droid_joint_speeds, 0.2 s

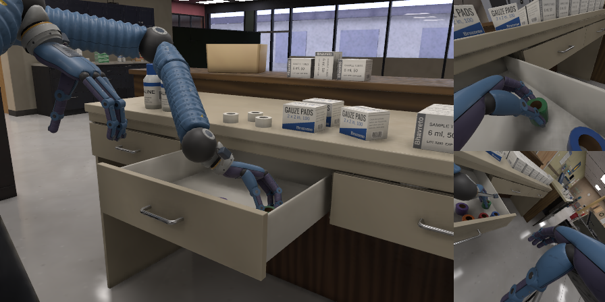R joints 63 23 -64 130 35 -116 79, 535 33 292, 0 0 -100, 100 0 0, 116, tips 15 -27 139, 23 111 142, 6 111 142, -11 112 137. L joints 82 51 -113 100 16 -59 147, 812 322 42, 46 -28 -84, -63 -77 -9, 35, tips 15 -17 144, 23 -66 143, 6 -67 142, -10 -61 137. Torso joints 387. Camera 972 -522 432, -29 92 -26, 95 30 0

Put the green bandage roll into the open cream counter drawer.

[0.00, 0.00, 0.00, 0.00, 0.00, 0.00, 0.00, 0.00, 0.000, 0.000, 0.000, 0.000, 0.000, 0.000, 0.000, 0.000, 0.000, 0.000, 0.000, 0.000, -0.02, 0.00, 0.00, -0.01, -0.02, 0.01, 0.01, 0.72, 0.000, 0.000, 0.000, 0.000, 0.000, 0.000, 0.000, 0.000, 0.000, 0.000, 0.000, 0.000, 0.000]
